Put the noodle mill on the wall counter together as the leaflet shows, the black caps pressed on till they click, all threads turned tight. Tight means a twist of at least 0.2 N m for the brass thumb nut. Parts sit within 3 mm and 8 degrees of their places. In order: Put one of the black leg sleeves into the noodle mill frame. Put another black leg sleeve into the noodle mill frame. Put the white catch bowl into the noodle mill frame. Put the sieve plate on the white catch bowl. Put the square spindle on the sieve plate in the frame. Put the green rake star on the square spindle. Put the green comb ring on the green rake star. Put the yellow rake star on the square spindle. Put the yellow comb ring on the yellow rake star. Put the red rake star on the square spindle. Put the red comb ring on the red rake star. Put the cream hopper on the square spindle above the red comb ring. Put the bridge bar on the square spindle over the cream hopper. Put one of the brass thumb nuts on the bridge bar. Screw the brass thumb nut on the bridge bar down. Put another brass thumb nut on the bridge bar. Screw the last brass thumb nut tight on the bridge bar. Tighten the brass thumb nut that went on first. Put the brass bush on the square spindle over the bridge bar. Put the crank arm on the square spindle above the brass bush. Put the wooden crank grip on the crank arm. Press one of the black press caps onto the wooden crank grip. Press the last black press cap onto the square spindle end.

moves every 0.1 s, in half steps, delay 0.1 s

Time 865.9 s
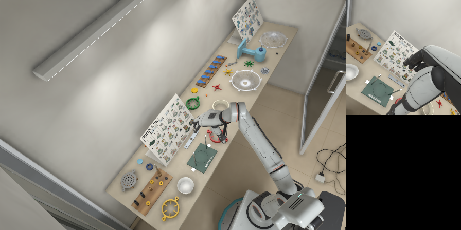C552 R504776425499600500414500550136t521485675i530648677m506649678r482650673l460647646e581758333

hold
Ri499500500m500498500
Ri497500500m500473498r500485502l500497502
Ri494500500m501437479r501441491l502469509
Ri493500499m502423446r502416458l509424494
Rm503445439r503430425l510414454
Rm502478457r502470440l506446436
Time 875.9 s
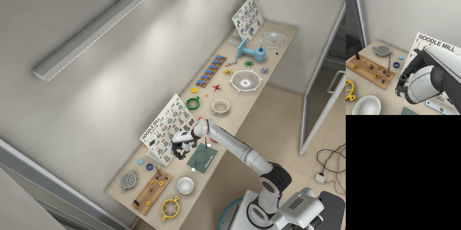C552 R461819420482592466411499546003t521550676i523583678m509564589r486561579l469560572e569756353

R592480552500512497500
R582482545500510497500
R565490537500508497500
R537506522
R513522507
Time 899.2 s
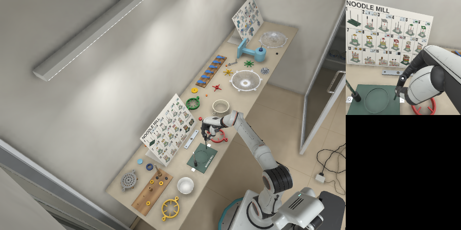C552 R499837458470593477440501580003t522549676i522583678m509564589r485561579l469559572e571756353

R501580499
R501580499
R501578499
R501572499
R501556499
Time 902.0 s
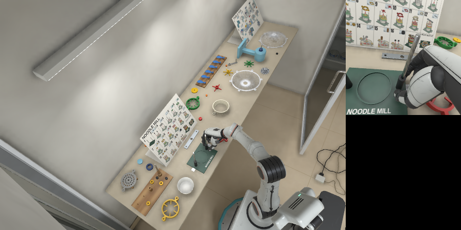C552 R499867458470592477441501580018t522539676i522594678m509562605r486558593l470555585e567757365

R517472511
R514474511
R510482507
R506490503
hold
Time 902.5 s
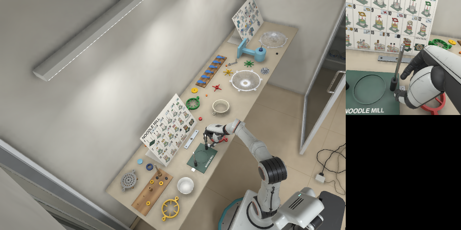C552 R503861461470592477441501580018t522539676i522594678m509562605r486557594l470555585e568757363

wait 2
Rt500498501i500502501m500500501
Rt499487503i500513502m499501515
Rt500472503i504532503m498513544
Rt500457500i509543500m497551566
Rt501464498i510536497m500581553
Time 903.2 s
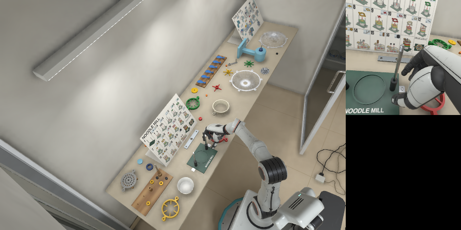C552 R503861461470592477441501580052t521519680i524619682m507567638r486557594l470555585e568757363

Rt500473496i508521496m502571525
Rm503536504
Rt500494498i501504499m501512499
hold
hold
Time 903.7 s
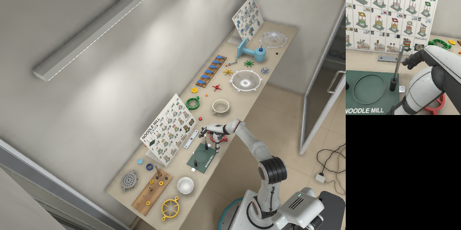C552 R503861461470592477441501580136t522485675i533648677m509647678r486557594l470555585e568757363

hold
hold
R498484496t500508502i500495501m500498500
R496464490501500499500t500509502i500492501m500495500
R491440486504498496500t500508501i500493501
R490422482504496493500i500496500m500495500
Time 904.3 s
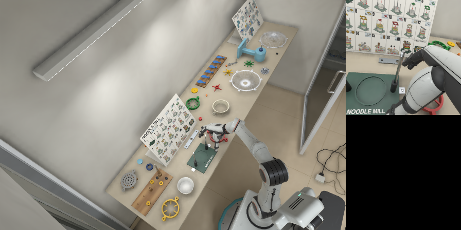C552 R502856460470593477441501580130t522492677i533642678m508645678r486557594l470555585e569756361

R485406478504496493500m500495500
R482402472504496493500t500505501i500497500m500497500r500500499l500500499
R475404460507494490500t499500500i501500500m500498500r500501500l500500499
R466414448508494488500t500499500l501500500
R456430433510492487500r500500501l501500500
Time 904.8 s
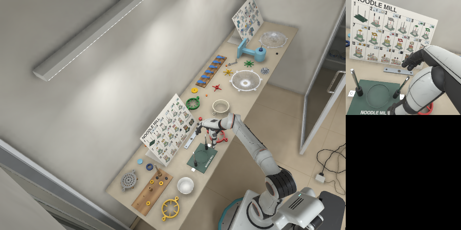C552 R498831452479596482438501578122t521496677i534639678m508640678r486557593l470555584e572756347

R449450421511492486500
R443468412512492487500
R441484408512492487500
R441500408511490486500
R441514408511490486500
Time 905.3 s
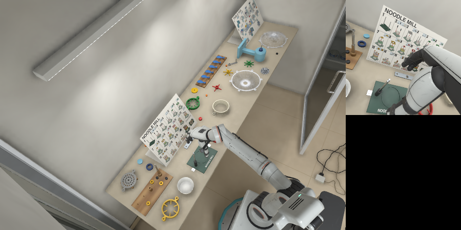C552 R484822429493600493433500574124t521494677i534639678m508640678r486557594l470555584e583758336

R441526411511492488500
R444540414511492488500
R449554421511492488500
R454564429510492490500
R460574434508494491500
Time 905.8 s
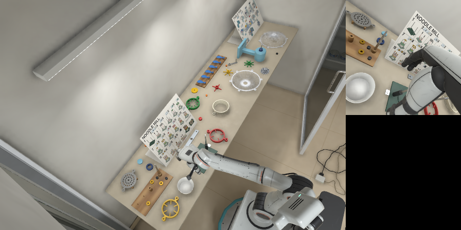C552 R470832407506600506428500569124t521494677i534639678m508640678r486557594l470555584e588758342

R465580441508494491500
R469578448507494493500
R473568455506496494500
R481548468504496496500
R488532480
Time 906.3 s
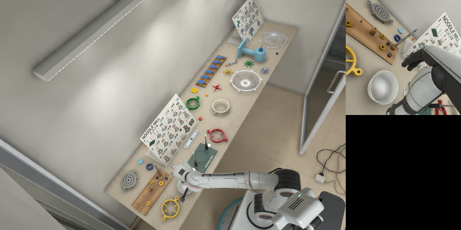C552 R462852393513598515425500566124t522494677i534639678m508640678r486557594l470555584e579756349

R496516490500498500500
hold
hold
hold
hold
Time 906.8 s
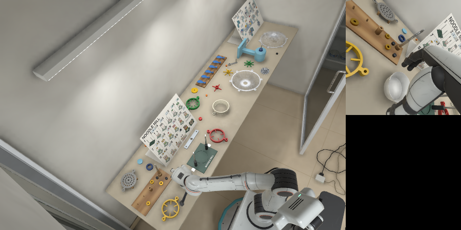C552 R461855391514598516424500565124t522494677i534639678m508640678r486557594l470555584e576756349

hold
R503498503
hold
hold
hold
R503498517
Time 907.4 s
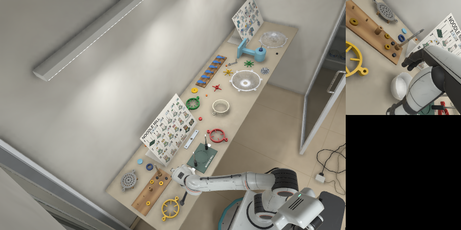C552 R461855391513598516424500565124t522494677i534639678m508640678r486557594l470555584e577756349

R507498537
R511498558
R514498569
R511498561
R508498544
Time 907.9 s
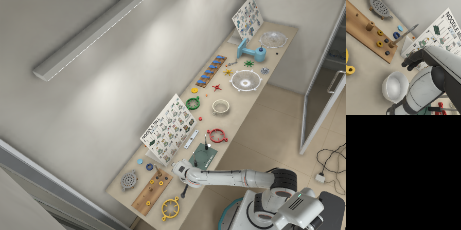C552 R463855402514598515424501565124t522494677i534639678m508640678r486557594l470555584e576756349

R505498521
hold
R503498500
hold
R501500499
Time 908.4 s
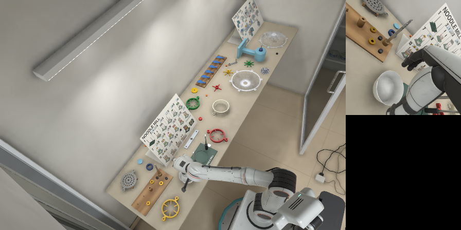C552 R464854408514598515424500565124t522494677i534639678m508640678r486557594l470555584e575756349

R500514497
R500530497
R500540497
R500540497
R501534499
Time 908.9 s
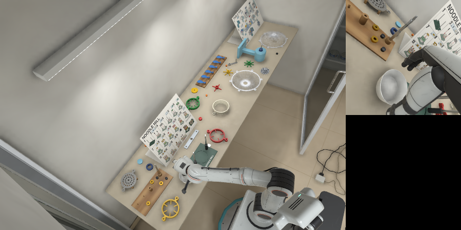C552 R463860407514598516424500565124t522494677i534639678m508640678r486557594l470555584e573756350

R501526499
R501514499
hold
R501498501
R501498501t500503500i500497500m501497500
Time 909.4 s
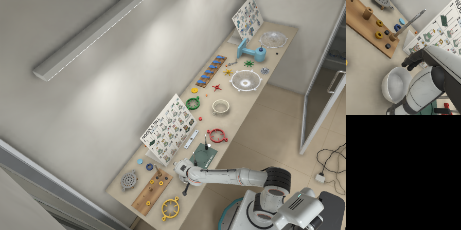C552 R463866407514598516424500565124t522494677i534639678m508640678r486557594l470555584e570756351

Rt500505500i500495500m501495500
Rm500495500
Rt500504500i500496500m500495500
Rt500504500i500495500m500495500
Rt500504500m500495500
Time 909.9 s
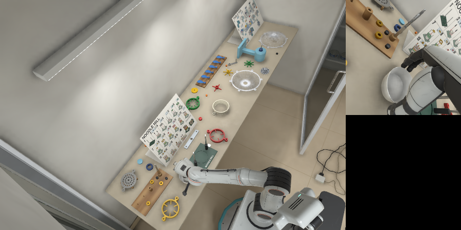C552 R463866407513598516424500565112t522500677i534633678m509633678r486557594l470555584e570756350

Rt500504500i500495500m500495500
Rt500504500i500495500m500495500
Rt500504500i500495500m500495500
Rt500504500i500495500m500495500
Rt499499500i500495500m500501500
Rt499501500i499500500m500499500
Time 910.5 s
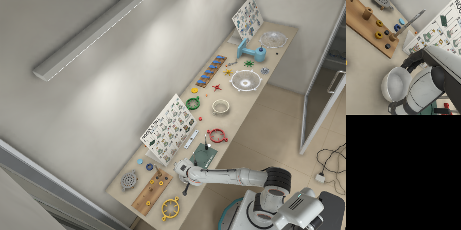C552 R463866407513598516424500565099t522505677i534625678m509626678r486557594l470555584e570756350

Rt500508500i499499500m500497500r500500498l500500499
Rt501515500i499496500m500494499r500500496l500500496
Rt501517500i500493500m500492499r500500496l501500496
Rt501515500r500500496l501501496
Rt500516500i500491500m500490499r500500496l501501496
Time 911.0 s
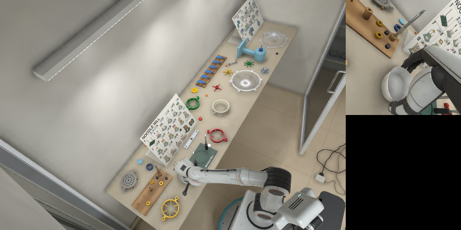C552 R463866407513598516424500565096t522507677i533624678m509626678r486557590l470555581e570756350

Rr500500496
Rr500501496l500501497
R501496501r500501496l500501497
R501482501
R501464501t501516500r499501496l500501497
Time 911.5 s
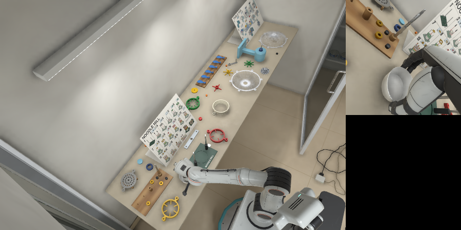C552 R463866407514598516424500565096t522507677i534623678m509625678r486557584l470557576e570756350

R506440506
R507422510
R512406514r500502499l500501499
R512396517
R512396517500498500500
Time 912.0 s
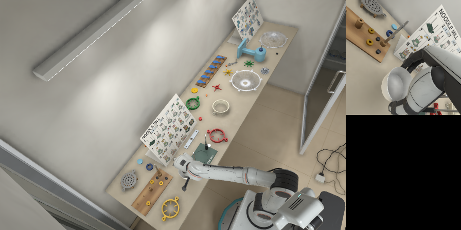C552 R465848409513598516424500565096t522507677i534623678m509625678r486558581l469559573e578756348

R512394517r499502499
R513396515499498499500
R513398518
R520400528499498499500
R529410539501496499500
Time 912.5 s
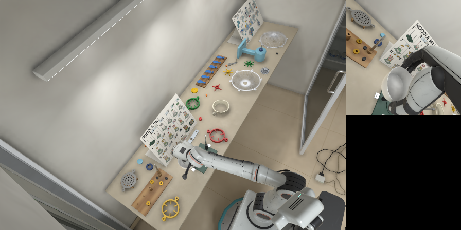C552 R468820413512598515423500564096t522507677i534623678m509625678r485561580l469559572e583757345

R542432557501494499500
R553456572500494500500
R560478585500494500500
R561498583500492500500
R554534571501494499500
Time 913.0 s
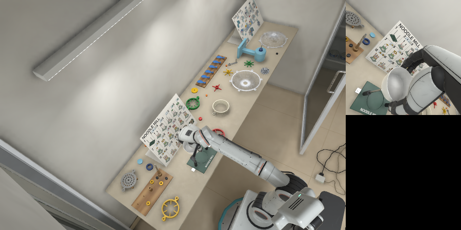C552 R479804430511598516419500559096t522507677i534623678m509625678r485561580l469559572e582757342

R542564557501496499500
R525588532
R509598508
R500598497503500500500
R498596496
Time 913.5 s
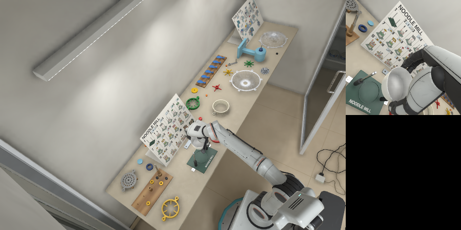C552 R488821442511598516417501556096t522507677i534623678m509625678r485561580l469559572e579757341

R500592497
R500588497
R500582497
R500574497
R500558497
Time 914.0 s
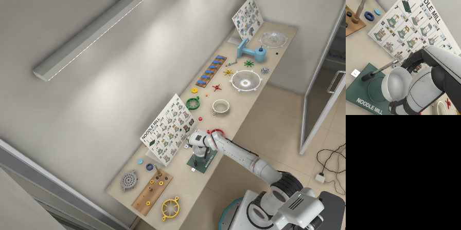C552 R488846442512598516417500556096t522507677i534623678m509625678r485561580l469559572e577756343

R501538499
R501518499
hold
hold
hold
hold
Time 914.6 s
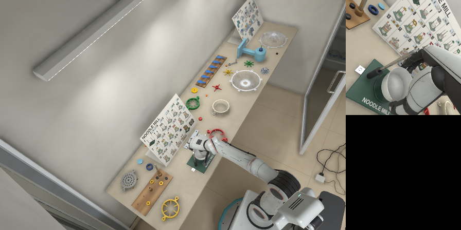C552 R488855442511598517417500556096t522507677i534623678m509625678r485561580l469559572e576756346

hold
hold
R499500499
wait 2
R503498500
R503506500
R501520499
R501530499
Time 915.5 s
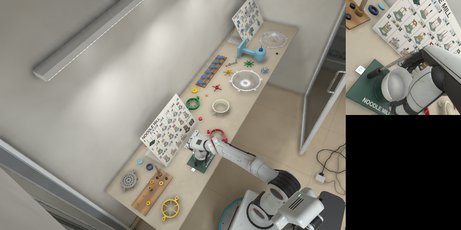C552 R488856442511598517417500556096t522507677i534623678m509625678r485561580l469559572e575756346

R501534499
R501528501
R503520500
R501512499
hold
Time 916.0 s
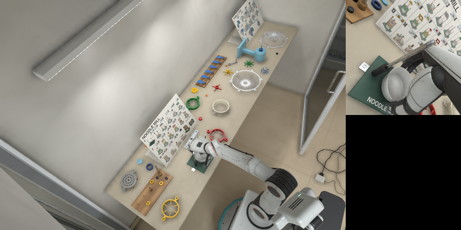C552 R488864442511598516417500556096t522507677i534623678m509625678r485561580l469559572e573756348

Rt501508500i500496500m500496500
Rt500501500i500501500m500500501
Rt500499500m500501500
Rt500499500i500502500m500502500
R501500501t500498500i500502500m500502499
Rt500497500i500503500m500503500
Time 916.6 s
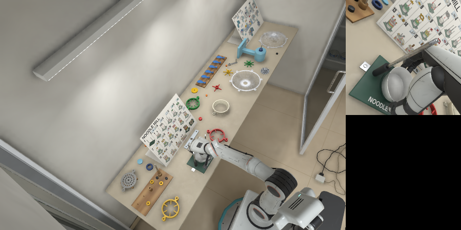C552 R488864442511598517417500556100t522505676i534625678m509627678r485561580l469559572e573756348

Rt500492500i500509500m500508500r500497504l501498503
Rt499493500r501496505l501496505
Rt499496500r500498509l501497508
Rr500499506l501499505
Rl501500503
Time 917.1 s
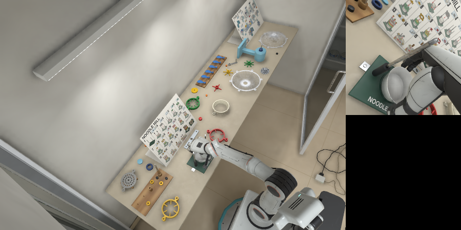C552 R488864442511598517417500556116t521497676i534634678m509635678r486557587l469555579e573756348

Ri499501500r500500503l501500502
Rr500500503l500500502
Rr500500503l500500503
Rr500500503
R501490499l501500502
R501474499
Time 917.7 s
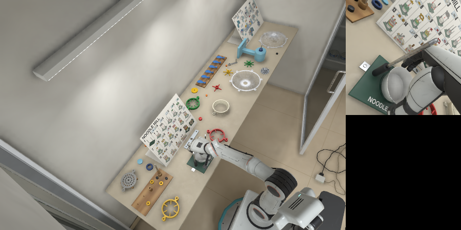C552 R488864442511598517417500556116t521498676i533635678m509635678r486557593l469555584e573756348

R500452500
R500432500
R500416500
R500410500
R501410501
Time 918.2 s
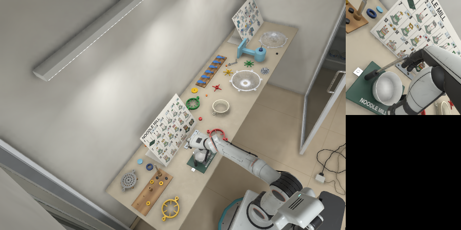C552 R488848442511598517417499556116t521498676i533635678m509635678r486557594l470555584e577756344

R501410501
R494414494t500497500i500503500m500503500
R481424482499498499500
R461452466497496500500
R441496446497496500500
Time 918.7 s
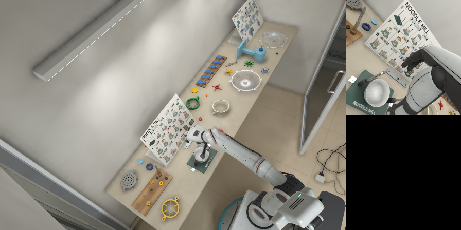C552 R485825439511598517417500555122t521495676i533638678m509638678r486557594l470555584e580757341

R422528437497494500500
R415538438499492501500
R411536451497492503500
R404532461496494504500
R400530471496494504500
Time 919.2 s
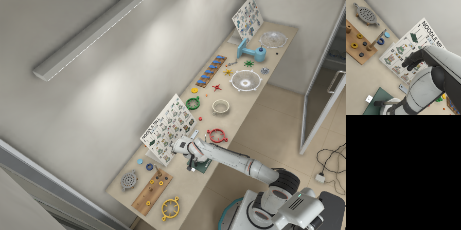C552 R463832424510598515414501550122t521495676i533638678m509638678r486557594l470555584e576756347

R399530478497492503500
R398528483497492503500
R395528483497494506500
R399528484497494506500
R398526483499492504500
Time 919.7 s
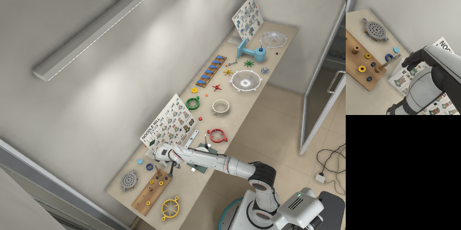C552 R435840417508599513411502545122t521495676i533638678m509638678r486557594l470555584e557757357

R396526484499492504500
R396528484499494504500
R399528484497494506500
R399526484497494506500
R396526484499492504500
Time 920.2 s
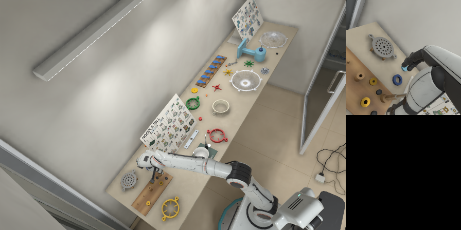C552 R407847412507599511408502540122t521495676i533638678m509638678r486557594l470555584e534765363

R396526484499492504500
R396526484497494506500
R398526485497494506500
R405526487499494504500
R419522489499494504500
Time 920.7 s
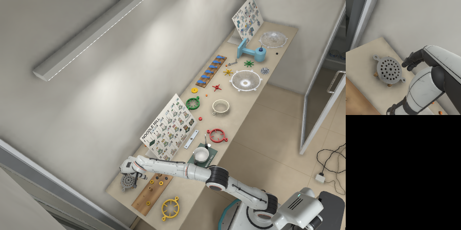C552 R378855406506599510406502534122t521495676i533638678m509638678r486557594l470555584e510783367

R430516492
R449512496500496506500
R469508498
R487502502
R497498503
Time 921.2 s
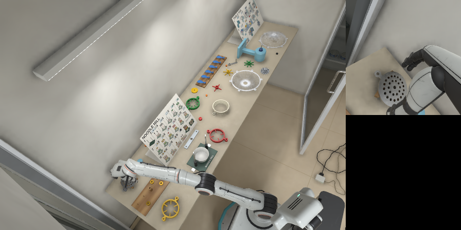C552 R363859404504599509405501531122t521495676i533638678m509638678r486557594l470555584e495804369

hold
hold
hold
hold
R504496501
hold
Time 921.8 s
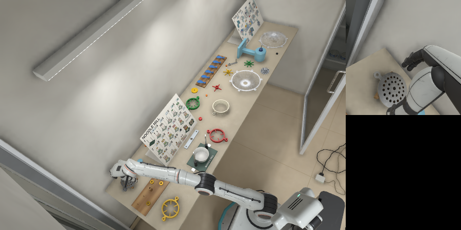C552 R363859404503599510405500531122t521495676i533638678m509638678r486557594l470555584e494804369

hold
R504498501
hold
hold
R504508501
R504522504
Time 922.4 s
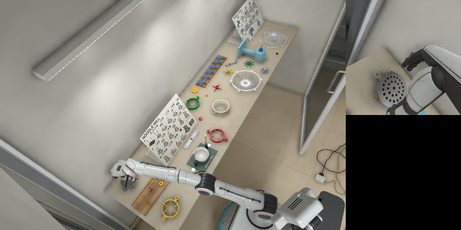C552 R363858404503600509405500531122t521495676i533638678m509638678r486557594l470555584e495804369

R506534506
R506536506
R506532503499500501500
R504526501
R503516500
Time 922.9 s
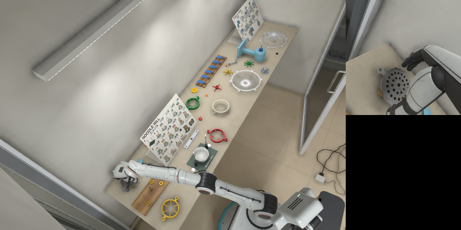C552 R364867405503600509405500531122t521495676i533638678m509638678r486557594l470555584e496802370

R503504500500500500500
R503498500
Rt500505500i500495500m500496500
Rt500506500i500494500m500495500
Ri500495500m500495500
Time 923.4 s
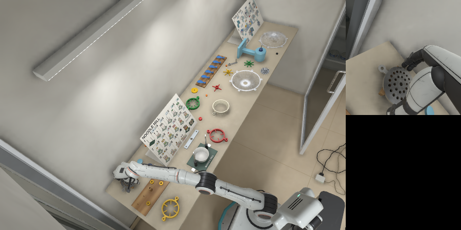C552 R364870405503600509405500531120t521496677i533637678m509637678r486557594l470555584e496802370

Rt500505500i500495500m500495500
Rt500505500i500494500m500495500
Rt500505500i500494500m500495500
Rt499500500i500494500m500495500
Rt500502500i500498500m500499500
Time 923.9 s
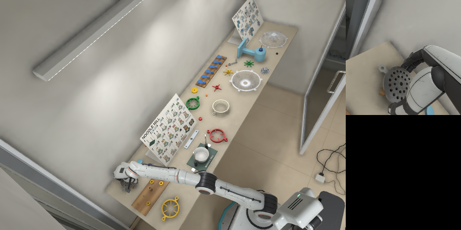C552 R364870405503600509405500531104t521503676i533628678m509629678r486557594l470555584e496802370

Rt500510501i500496501m500497500r500500498l500500498
Rt501519501i500494501m500495500r500500496l501500496
Rt501521501i500491501m500492500r500500496l501501496
Rt501519500i499490500r500500496l501501496
Rr500500496l501501496
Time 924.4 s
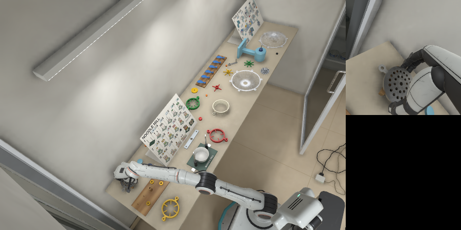C552 R364869405503600509405500531101t521506677i534628678m509628678r486557590l470556581e496802370

Rr500501496
Rr500501496l500501497
R503492500r500501496l500501497
R504478501
R511456503r499501496l500501497
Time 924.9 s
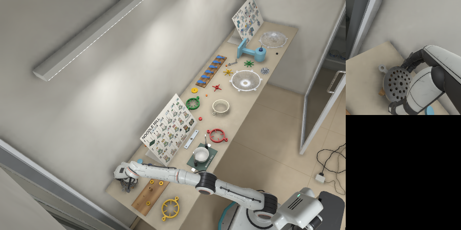C552 R364869405503600509405500531101t521506677i534628678m509628678r486558584l470558576e496803370

R526432508
R541418512500502500500
R557410516500504500500r500502498l500501499
R566410518
R567410520499502499500
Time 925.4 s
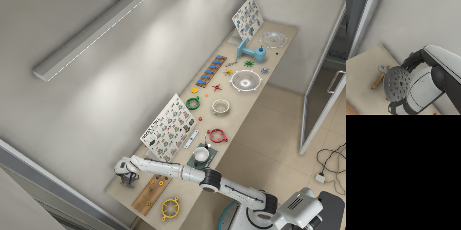C552 R372852407503600509405500532101t521506677i534628678m509628678r486559580l469559573e503791369

R567412520499504499500
R567412520500504497500
R570410520500504497500
R574414521
R583426524500504497500
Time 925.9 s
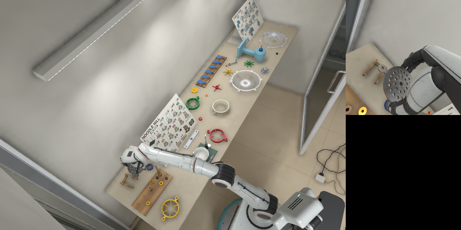C552 R390829413503600509406499535101t521506677i534628678m509628678r486560579l469560572e518776368

R591436526500504497500
R597450526499504499500
R603464529499504499500
R607476530500506497500
R608488531
